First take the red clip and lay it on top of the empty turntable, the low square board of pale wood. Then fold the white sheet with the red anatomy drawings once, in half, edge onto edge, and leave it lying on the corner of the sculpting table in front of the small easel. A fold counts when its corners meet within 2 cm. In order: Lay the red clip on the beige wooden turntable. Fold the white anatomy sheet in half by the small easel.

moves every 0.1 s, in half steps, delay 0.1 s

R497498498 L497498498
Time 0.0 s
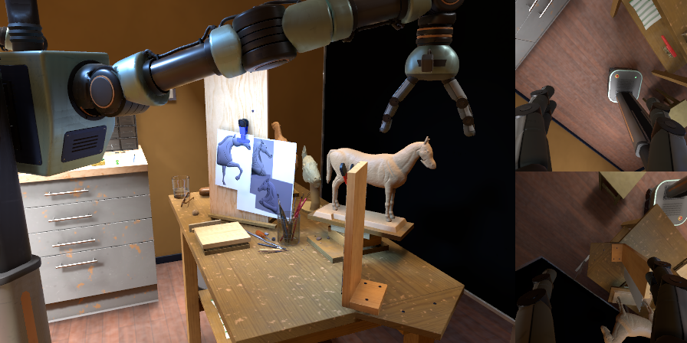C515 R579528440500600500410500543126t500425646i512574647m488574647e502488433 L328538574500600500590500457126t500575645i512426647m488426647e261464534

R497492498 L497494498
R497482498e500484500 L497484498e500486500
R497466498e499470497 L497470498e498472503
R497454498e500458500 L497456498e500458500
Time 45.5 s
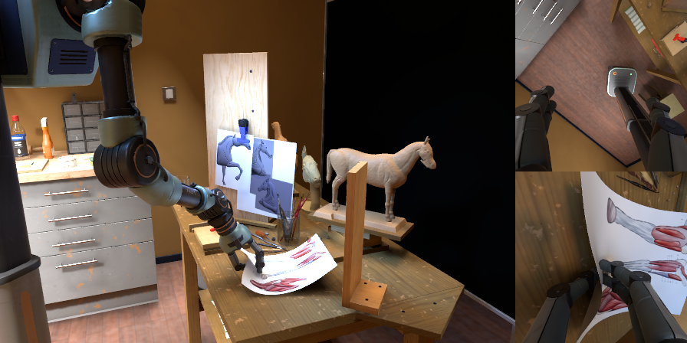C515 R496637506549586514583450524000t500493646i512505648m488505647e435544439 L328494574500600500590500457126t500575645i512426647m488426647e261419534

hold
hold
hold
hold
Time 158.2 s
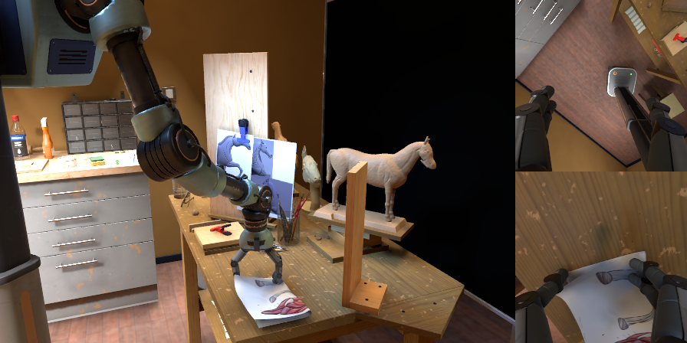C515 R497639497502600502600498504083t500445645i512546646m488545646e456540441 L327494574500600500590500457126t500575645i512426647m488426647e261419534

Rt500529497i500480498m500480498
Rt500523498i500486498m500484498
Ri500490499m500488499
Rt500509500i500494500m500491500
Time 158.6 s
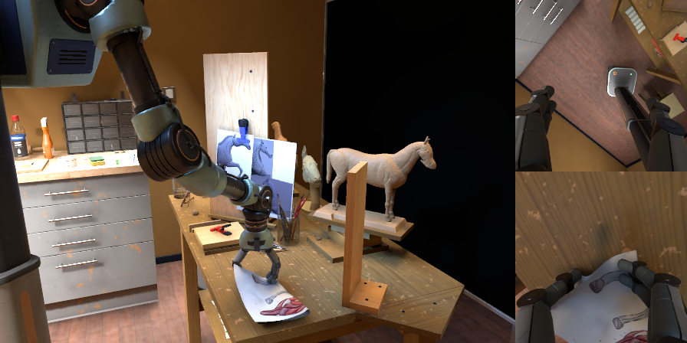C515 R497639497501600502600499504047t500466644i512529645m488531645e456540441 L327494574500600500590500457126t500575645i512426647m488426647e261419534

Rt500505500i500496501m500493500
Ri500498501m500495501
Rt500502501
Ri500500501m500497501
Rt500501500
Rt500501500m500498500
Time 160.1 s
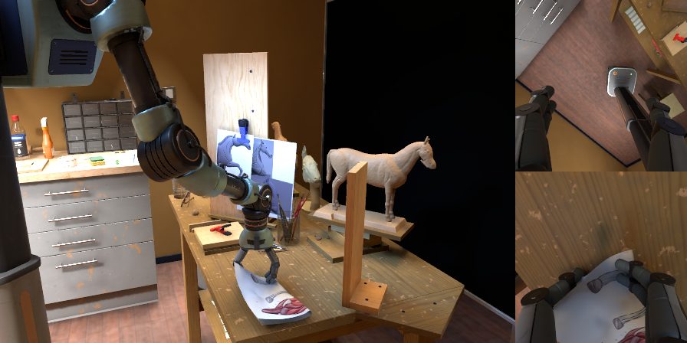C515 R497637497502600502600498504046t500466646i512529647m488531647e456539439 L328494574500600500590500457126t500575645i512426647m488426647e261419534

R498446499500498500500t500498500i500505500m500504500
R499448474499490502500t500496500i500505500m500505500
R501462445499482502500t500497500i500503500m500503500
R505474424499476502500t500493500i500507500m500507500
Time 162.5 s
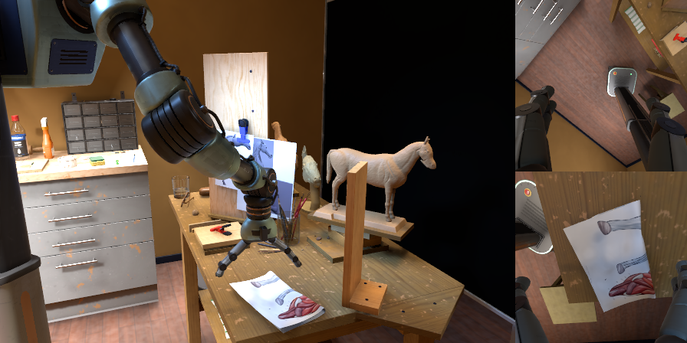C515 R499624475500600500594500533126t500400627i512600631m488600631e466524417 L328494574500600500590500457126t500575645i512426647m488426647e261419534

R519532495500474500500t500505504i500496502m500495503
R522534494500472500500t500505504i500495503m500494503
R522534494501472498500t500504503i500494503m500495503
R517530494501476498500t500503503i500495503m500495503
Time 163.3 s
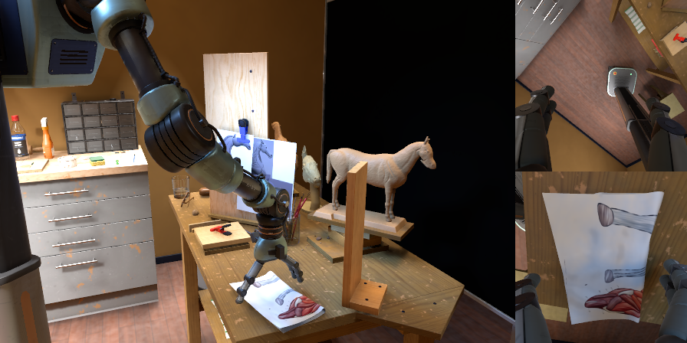C515 R505635474500600500581501558126t500409635i512589637m488588637e464530424 L328494574500600500590500457126t500575645i512426647m488426647e261419534

Rt500503502i500499501m500501500
Ri500500501m500499501
R501504498501498498500t500501501i500500501m500499501
R501508498t500501501i500498501
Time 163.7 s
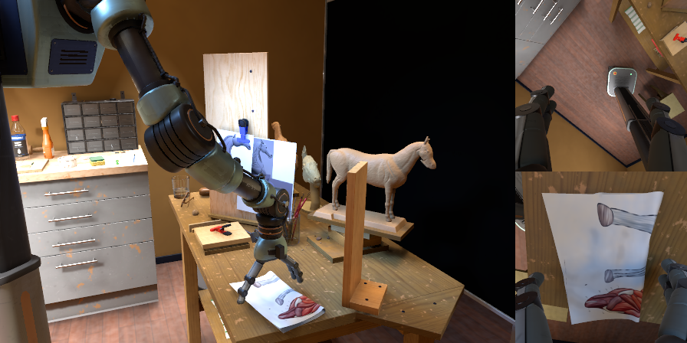C515 R505635474500600500581500559126t500412637i512588638m488587638e464530424 L328494574500600500590500457126t500575645i512426647m488426647e261419534

R501514498t500503502i500496502m500497502
R500516500t500501501i500497502m500499501
R500514500t500504502i500497502m500498501
R500510500t500501501i500499501m500499501
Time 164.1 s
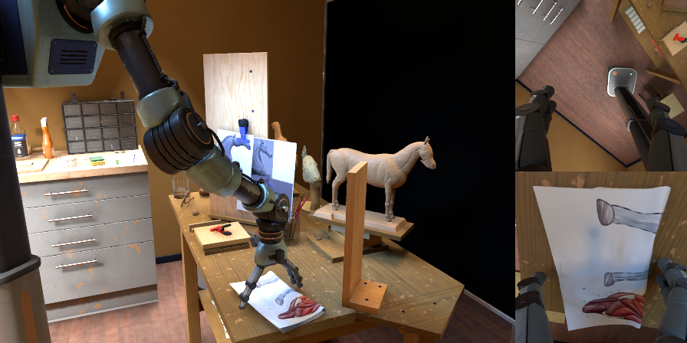C515 R506638474500600500581500559126t500415639i512584640m488585640e463532427 L328494574500600500590500457126t500575645i512426647m488426647e261419534

R501508498t500502501m500498501
Rt500507503i500495502m500494503
R500502500t500501501i500499501m500499501
Rt500505503i500496502m500496502
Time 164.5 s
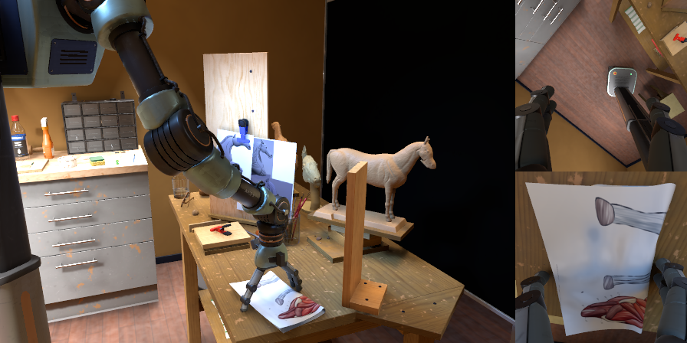C515 R506640474500600500581500559126t500419641i512581642m488581642e463532428 L328494574500600500590500457126t500575645i512426647m488426647e261419534

Rt500497499i500502500m500502500
hold
Ri500502499m500502499
hold
R499498497t500501501i500498501m500497501
R501496498t500502501m500498501
R501494498t500504502i500496502m500497502
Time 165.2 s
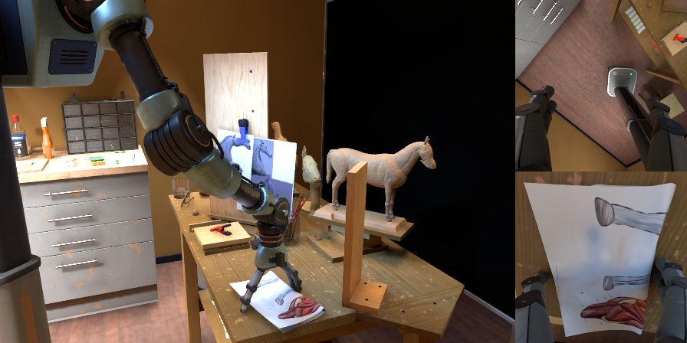C515 R506640474500600500581500559126t500417641i512582642m488582642e463532428 L328494574500600500590500457126t500575645i512426647m488426647e261419534

R500494500i500498501m500499501
R500496500t500509504i500494503m500495502
R502496501501500498500t500503502i500496503m500495503
R503494502t500502501i500496502
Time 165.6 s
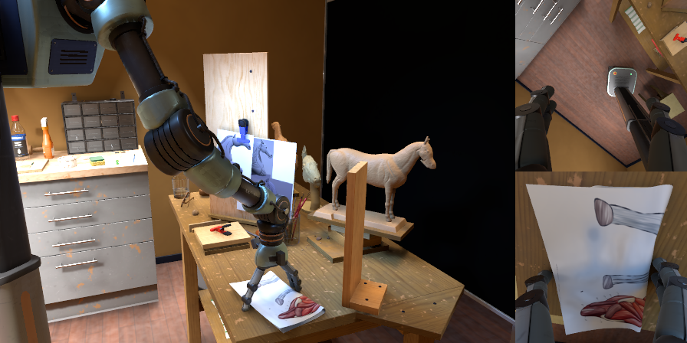C515 R506639474500600500581500559126t500423644i512578644m488578644e463532428 L328494574500600500590500457126t500575645i512426647m488426647e261419534

R504496500t500500501i500496502m500497502
R503496502t500502501i500494501m500495501
R503498502t500504501i500496501m500495501
R503498502t500504501i500496501m500498501
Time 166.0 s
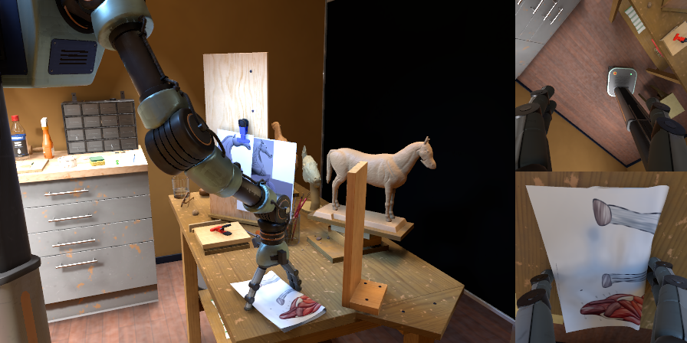C515 R507638475501600500581499559126t500424645i512573646m488573646e464532428 L328494574500600500590500457126t500575645i512426647m488426647e261419534

Rt500513504i500489503m500492503
Rt500523506i500481505m500484505
Rt500519505i500483504m500486504
Rt500511502i500489502m500493502
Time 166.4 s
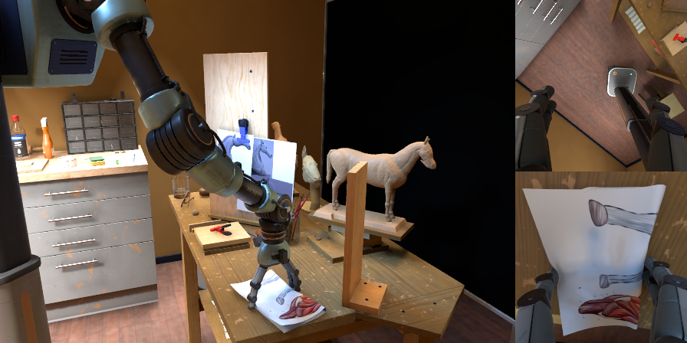C515 R508638475501600500581499559115t500434648i512567648m488566649e464532428 L328494574500600500590500457126t500575645i512426647m488426647e261419534

Rt500503500i500496500m500498500
Rt500498499i500501499m500503499
Rt500496498m500503498
Ri500501499m500503498
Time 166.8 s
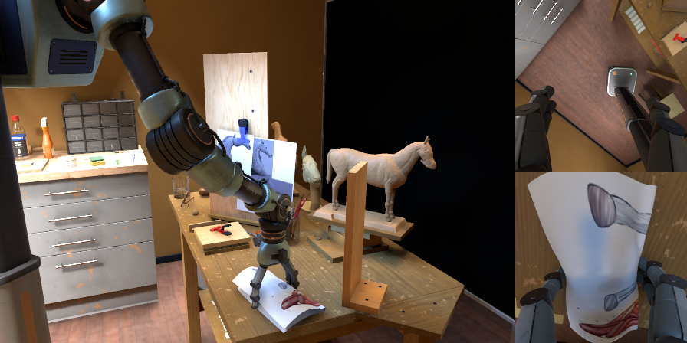C515 R508638475501600500581499559104t500440649i512560649m488561650e464532428 L328494574500600500590500457126t500575645i512426647m488426647e261419534

Rt500498498i500500499m500502498
hold
Rt500499499i500499499m500501499
hold
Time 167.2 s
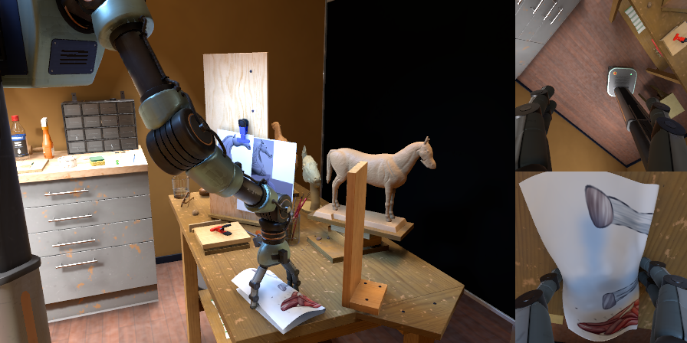C515 R508638475501600500581499559109t500436647i512562648m488563648e464532428 L328494574500600500590500457126t500575645i512426647m488426647e261419534

R500498500
Rm500500499
Rt500500499
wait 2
Rt500501500
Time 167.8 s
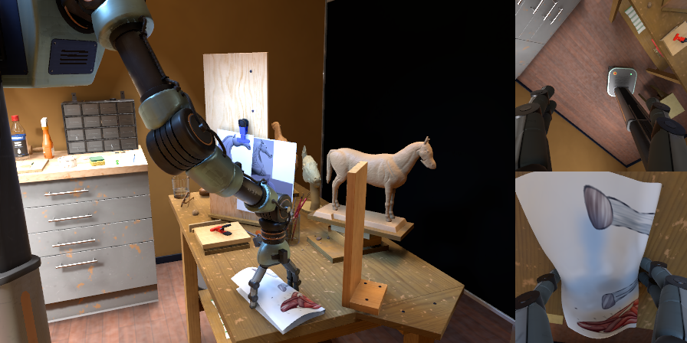C515 R508638475501600500581499559111t500435645i512562647m488563647e464532428 L328494574500600500590500457126t500575645i512426647m488426647e261419534

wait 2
R501498498499500502500
R501496498498500503500i500499500
R500496500498500503500t500500501i500501500m500501500
R502498501
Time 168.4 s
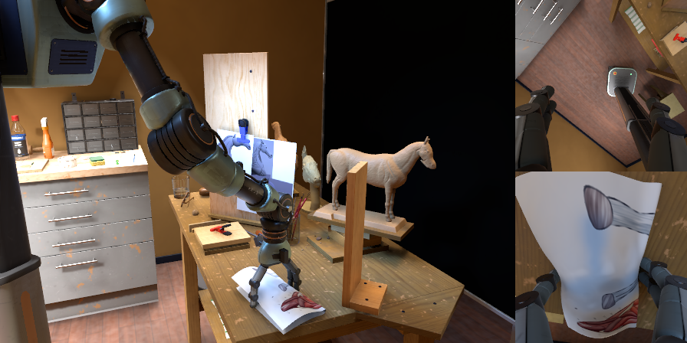C515 R508638475499600499581501559111t500435645i512562647m488563647e465532429 L328494574500600500590500457126t500575645i512426647m488426647e261419534

R503498502t500499500i500503500m500502500
R503498502
hold
hold
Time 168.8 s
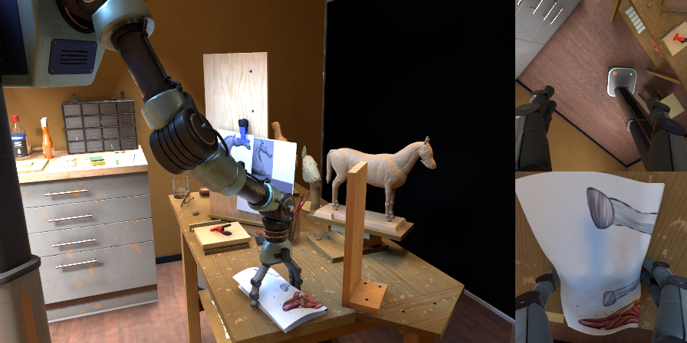C515 R509638476499600499581501559116t500433645i512566647m488566647e465532430 L328494574500600500590500457126t500575645i512426647m488426647e261419534

hold
hold
Rt500501500
R497498501i500499500
Rt500501500
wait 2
R502498501t500502500
R503498502t500510503i500492502m500493502
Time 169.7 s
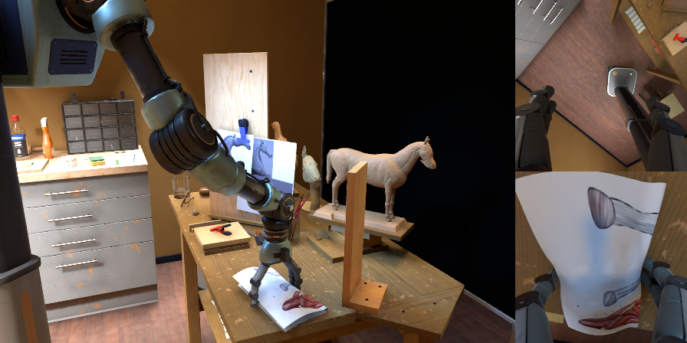C515 R509638476499600499581501559115t500434645i512566646m488566647e465532430 L328494574500600500590500457126t500575645i512426647m488426647e261419534

R505498503t500521503i500483503m500484503
R504500500t500531502i500475503m500476503
R504500500t500527499i500478501m500479501
R503500502t500519497i500484499m500484499
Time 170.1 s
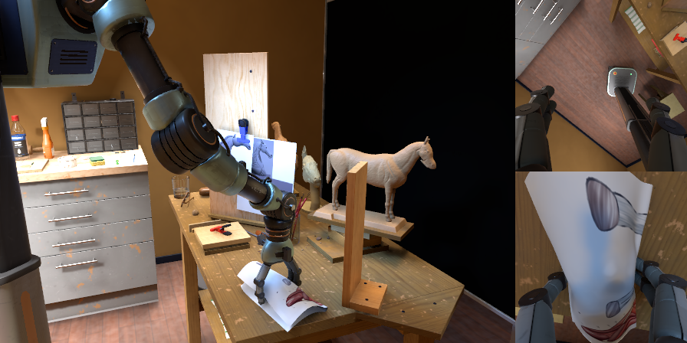C515 R510638477499600499581501559068t500460648i512545649m488545650e465532431 L328494574500600500590500457126t500575645i512426647m488426647e261419534

R505498503t500514497i500487498m500487498
R503498502500500500500t500510496i500489497m500489497
Rt500510496i500486496m500487496
R500500500t500510497i500486497m500486497
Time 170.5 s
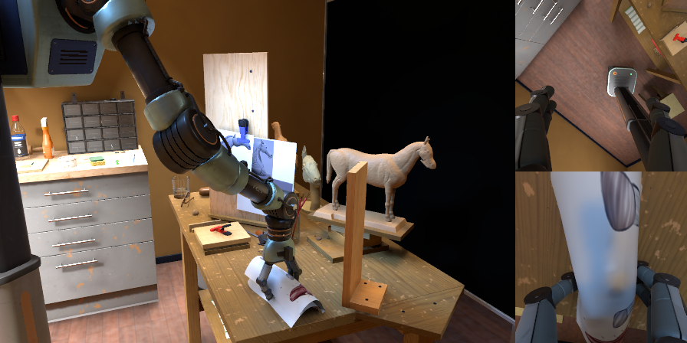C515 R511638477499600499581502559042t500473644i512532646m488532647e466533432 L328494574500600500590500457126t500575645i512426647m488426647e261419534

Rt500505500i500491499m500492499
Rt500502501i500496500
hold
Rt500500501
Rt500499501i500499501m500499501
Rt500491502i500507502m500508502
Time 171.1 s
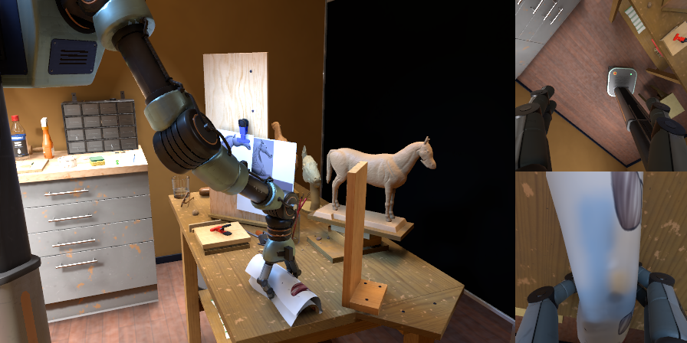C515 R511638478499600499581502559033t500475645i512526646m488526646e466533433 L328494574500600500590500457126t500575645i512426647m488426647e261419534

Rt500476502i500523502m500523502
Rt500468501i500531500m500531500
Rt500471499i500528498m500528498
Rt500479497i500520497m500520497
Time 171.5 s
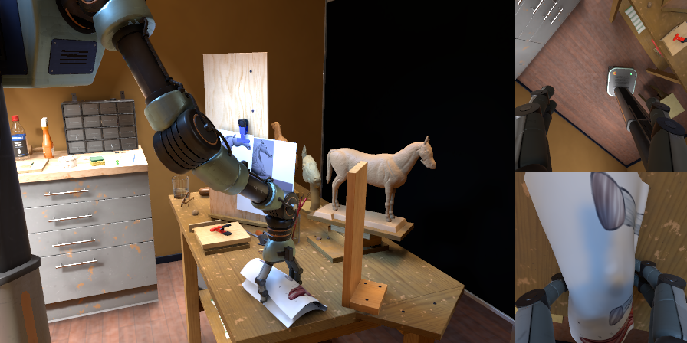C515 R511638478499600499581502559095t500443647i512556648m488555648e466533433 L328494574500600500590500457126t500575645i512426647m488426647e261419534

Rt500487497i500512497m500510498
Rt500493497i500507498m500501499
Ri500502499m500497500
Rt500500499i500497501m500496501
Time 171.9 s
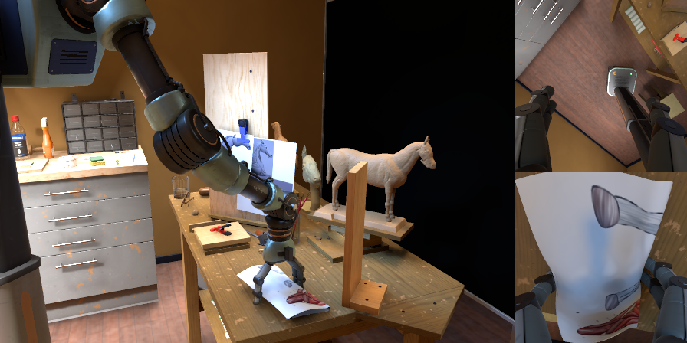C515 R511638478499600499581501559118t500431643i512568645m488564646e466533433 L328494574500600500590500457126t500575645i512426647m488426647e261419534

Rt500502501i500494502m500496501
Rt500508503i500494502m500495501
Rt500514504i500491502m500492501
Rt500519503i500488502m500489501
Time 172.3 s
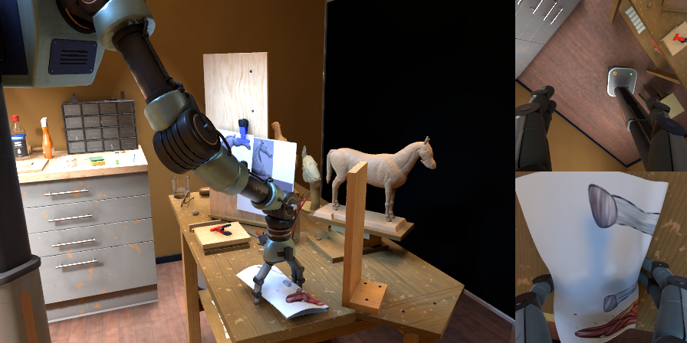C515 R511638478499600499581501559106t500437645i512561647m488559647e466533433 L328494574500600500590500457126t500575645i512426647m488426647e261419534

Rt500519502i500487502m500488502
Rt500512501i500491501m500492501
Rt500503500i500497500m500497500
Rt500498499i500500499
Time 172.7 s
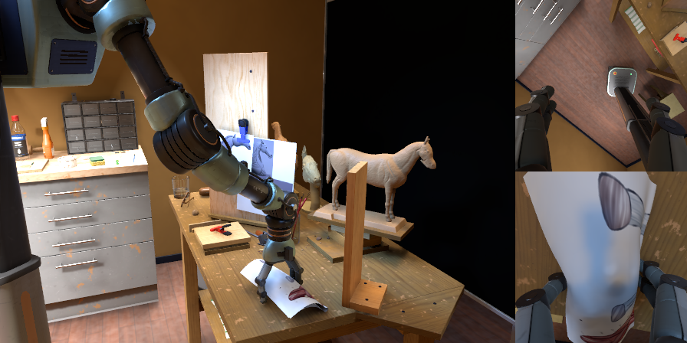C515 R511638478499600499581501559082t500451647i512551648m488550648e466533433 L328494574500600500590500457126t500575645i512426647m488426647e261419534

Rm500500499
Ri500499499m500499499
Rm500498499
hold
R501496498498500503500
R502494501494500506500
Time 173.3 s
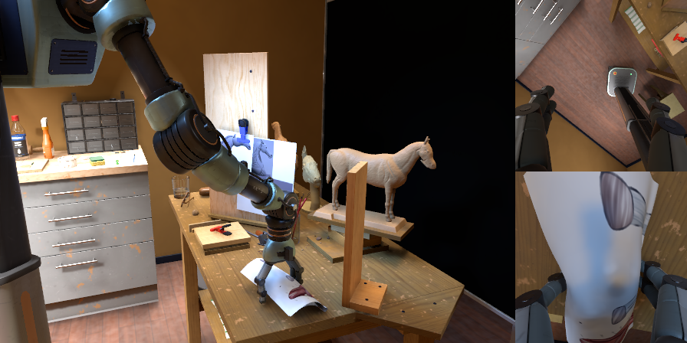C515 R511638477498600498581503559083t500450646i512551647m488549646e466533433 L328494574500600500590500457126t500575645i512426647m488426647e261419534

R503494502492500509500t500497500i500502500m500502501
R503492502491500511500t500491500i500507500m500508501
R503492499490500513500t500488500i500510500m500512500
R500492500491500511500t500490499i500509499m500510499
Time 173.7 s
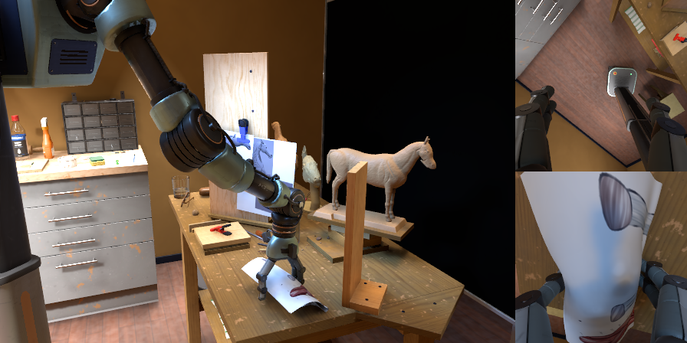C515 R511637478490599492580513558100t500441646i512558647m488557647e469533438 L328494574500600500590500457126t500575645i512426647m488426647e261419534

R498492499496500507500t500493499i500506499m500507499
R498494499498500503500m500502500
Rt500498499
Rt500500499m500499500
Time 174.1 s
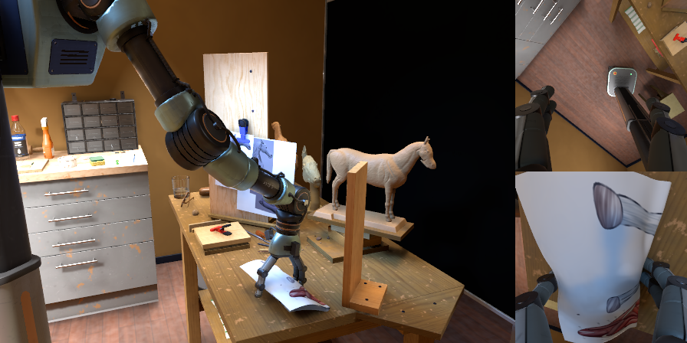C515 R511636478487599490580517558113t500434645i512565646m488564647e470533440 L328494574500600500590500457126t500575645i512426647m488426647e261419534

Rt500501500i500498501
Rm500499500
Rt500502501
Rm500499500
Rt500506502i500496501m500496501
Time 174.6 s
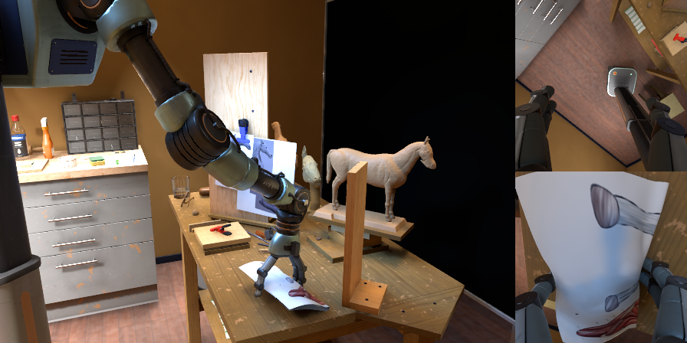C515 R511636478486599490580517558112t500435645i512564647m488563646e470533441 L328494574500600500590500457126t500575645i512426647m488426647e261419534

Rt500509502i500493501m500493501
R499498497t500509502i500493501
Rm500495501
Rt500502500
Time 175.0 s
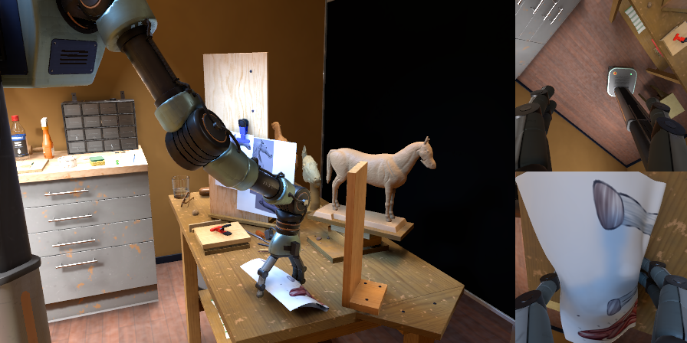C515 R511636478487599490580517558099t500443647i512559647m488558647e470533441 L328494574500600500590500457126t500575645i512426647m488426647e261419534

Ri500499500m500499500
Rt500499499
hold
R500498500t500499500m500501500
R502498501t500498499i500501499m500502499
R502498501t500497499m500503499
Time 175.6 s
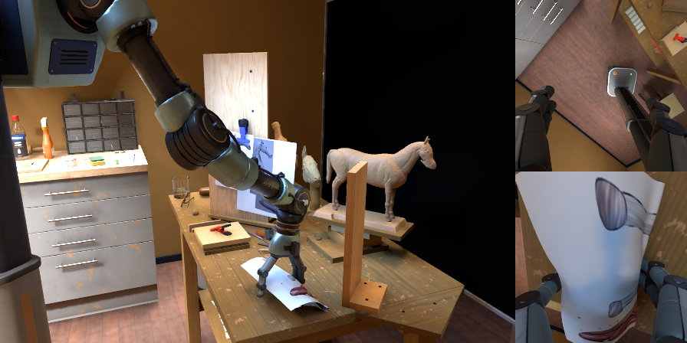C515 R511636478487599490580517558100t500441646i512559647m488558647e470533441 L328494574500600500590500457126t500575645i512426647m488426647e261419534

Ri500501499
Rt500499500
hold
hold
R501498498i500499501
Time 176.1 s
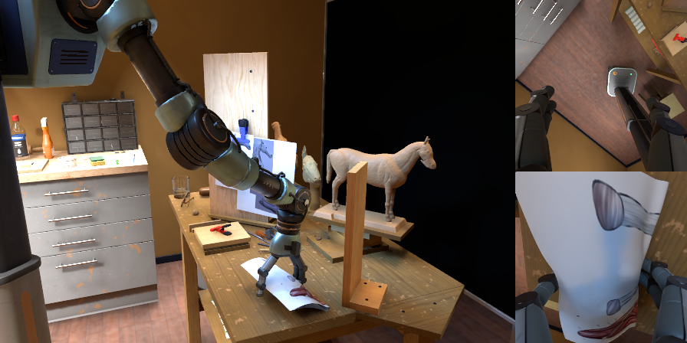C515 R512636478486599490580517558106t500438645i512561646m488560646e470533441 L328494574500600500590500457126t500575645i512426647m488426647e261419534

Rt500502501
Ri500498501
hold
R498498499
Ri500498500
Rt500499500i500501500m500502500
R496500495502500497500t500498500
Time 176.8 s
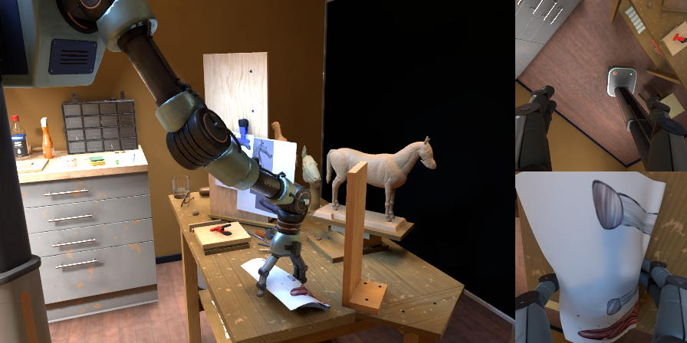C515 R512636478487599490580517558105t500439646i512561647m488560646e470533441 L328494574500600500590500457126t500575645i512426647m488426647e261419534

R492502493504500493500t500496500i500503500m500504500
R491502492507500492500t500496500i500503500
R491502492507500492500t500496500i500503500m500503500
R491504492507500492500t500495499i500504500m500504500
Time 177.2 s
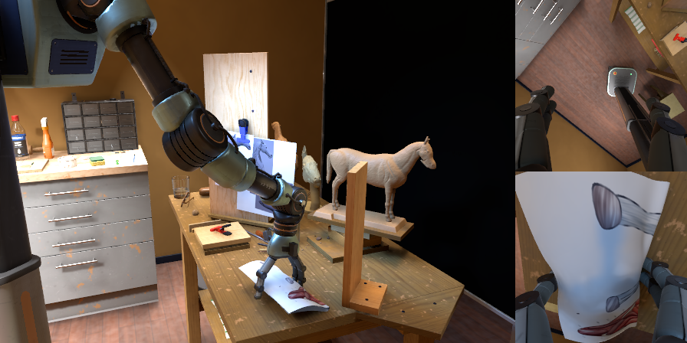C515 R510636477491599493580511558114t500433646i512565646m488564646e468533436 L328494574500600500590500457126t500575645i512426647m488426647e261419534

R492504493507500492500i500504500
R492502493506500494500t500495499i500505500m500504500
R492500493503500495500
R492502493503500495500t500496500m500503500
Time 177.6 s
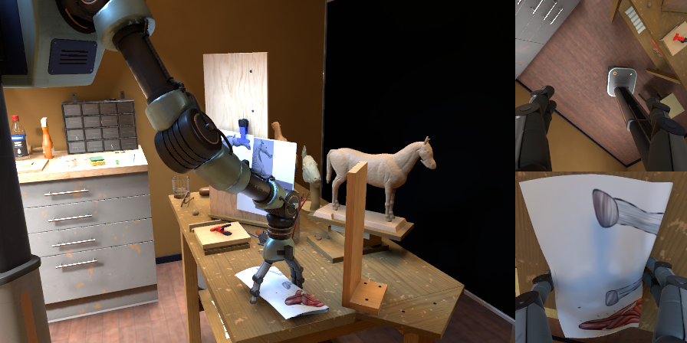C515 R509637476496600497581505559126t500427644i512572646m488570646e466532432 L328494574500600500590500457126t500575645i512426647m488426647e261419534

R493502496t500499501
Rt500502502i500499501
Ri500498501
Rt500503501
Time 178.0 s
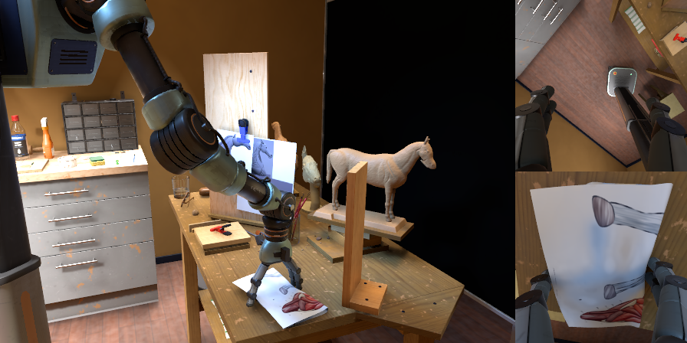C515 R508638476498600498581503559126t500425645i512573646m488572646e465532430 L328494574500600500590500457126t500575645i512426647m488426647e261419534

hold
Ri500497500
R499498497501500498500t500501500
hold
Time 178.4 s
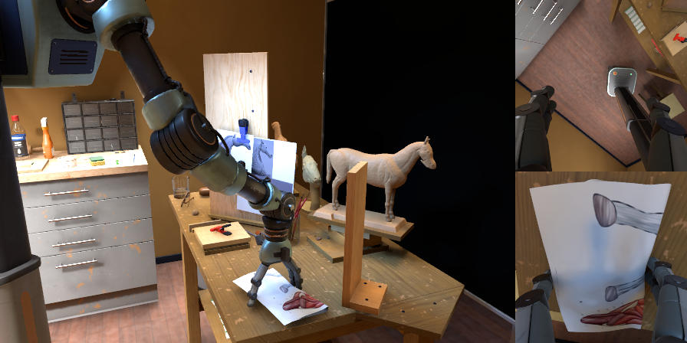C515 R508638476498600498581503559126t500427646i512571646m488572646e465532430 L328494574500600500590500457126t500575645i512426647m488426647e261419534

Ri500499501
hold
hold
hold
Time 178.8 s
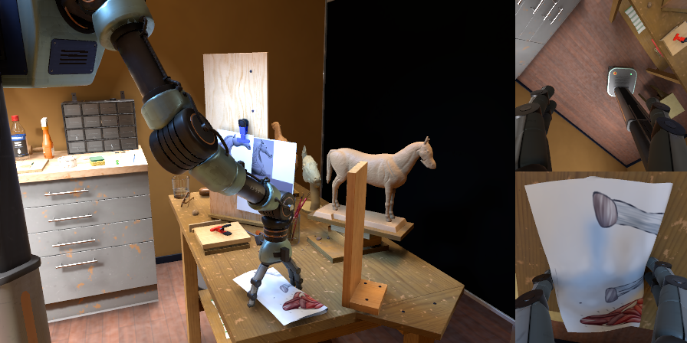C515 R508638476498600498581502559126t500428646i512571647m488572646e465532430 L328494574500600500590500457126t500575645i512426647m488426647e261419534

R500498500t500501500i500499500m500498500
R502498501499500502500m500498501
R502498501m500498501
R503498502t500501500
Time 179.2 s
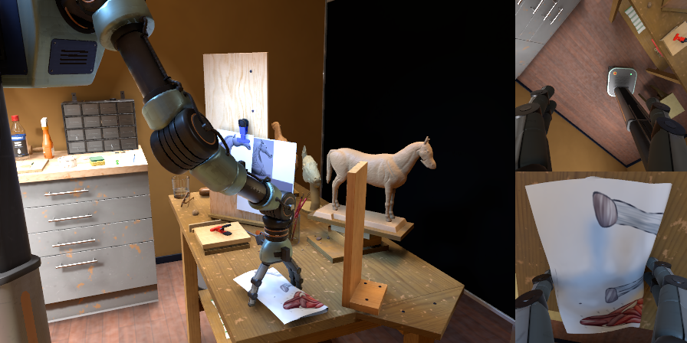C515 R509637476498600498581503559126t500428645i512571647m488570647e465532431 L328494574500600500590500457126t500575645i512426647m488426647e261419534

hold
R502498501
R502498501t500501501m500499500
R503500502
